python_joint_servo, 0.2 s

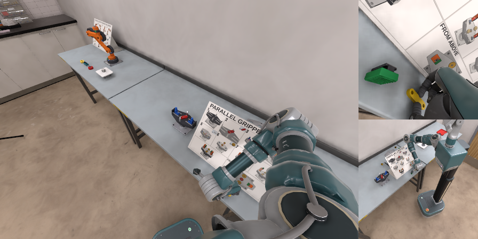R joints 61 55 -133 125 -143 95 -19, 184 -298 798, -34 -10 -93, 32 -95 -2, 3, tips 18 33 106, 18 58 107, 7 45 63, -10 42 56, -22 42 51. Torso joints 797. Base. Camera 124 -32 1514, 61 -23 -76, -36 -93 0
arm.servo_j([1.062, 0.957, -2.319, 2.183, -2.492, 1.663, -0.339])
arm.gripper.move(0.003)
arm.move_thumb(0.018, 0.033, 0.106)
arm.move_index(0.018, 0.058, 0.107)
arm.move_middle(0.007, 0.045, 0.063)
arm.move_ring(-0.010, 0.042, 0.056)
arm.move_little(-0.022, 0.042, 0.051)
torso.move(0.797)
base.move(0.000, 0.000, 0.000)

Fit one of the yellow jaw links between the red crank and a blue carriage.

arm.servo_j([1.090, 0.982, -2.317, 2.227, -2.482, 1.690, -0.349])
arm.gripper.move(0.000)
arm.move_thumb(0.018, 0.036, 0.104)
arm.move_index(0.019, 0.053, 0.105)
arm.move_ring(-0.010, 0.044, 0.056)
arm.move_little(-0.021, 0.042, 0.051)
